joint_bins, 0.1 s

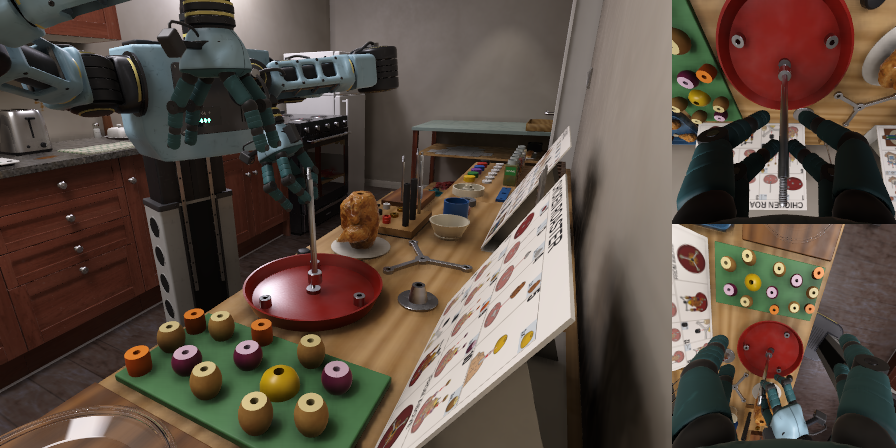R joints 105 48 -82 104 105 -106 -149, 441 -186 1127, 0 0 -100, -88 -47 0, 112, tips 19 -66 131, 19 66 131, -19 66 131, -19 -66 131. L joints 95 11 -94 115 69 -99 29, 396 -16 999, 44 12 -89, -27 96 0, 29, tips 19 22 131, 19 -22 131, -19 -11 132, -19 11 131. Torso joints 709. Base. Camera 929 -463 1197, -66 67 -34, 71 70 -2

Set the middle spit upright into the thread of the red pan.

128 128 128 128 128 128 128 255 128 128 128 128 128 128 128 128 128 128 128 128 128 128 128 128 128 128 128 65 128 128 128 128 128 128 128 128 128 128 128 128 128 128 128 128
